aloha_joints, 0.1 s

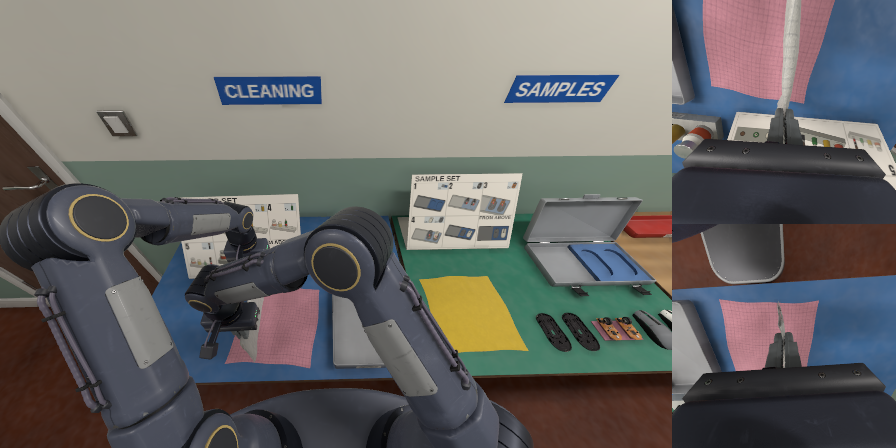R joints -52 65 12 81 -26 56 76, 305 229 159, 0 0 -100, -3 100 0, 3. L joints 5 38 5 95 -30 50 21, 497 236 159, 0 0 -100, -4 100 0, 2. Torso joints 589. Base. Camera 54 0 805, 70 -2 -71, -2 -100 0
[0.096, 0.667, 0.080, 1.662, -0.531, 0.876, 0.360, 0.02, -0.910, 1.130, 0.213, 1.412, -0.457, 0.977, 1.332, 0.02, 0.589, 0.000, 0.000, 0.000]

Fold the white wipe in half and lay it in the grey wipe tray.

[0.096, 0.667, 0.080, 1.662, -0.531, 0.876, 0.360, 0.00, -0.911, 1.130, 0.213, 1.411, -0.457, 0.977, 1.332, 0.05, 0.589, 0.000, 0.000, 0.000]
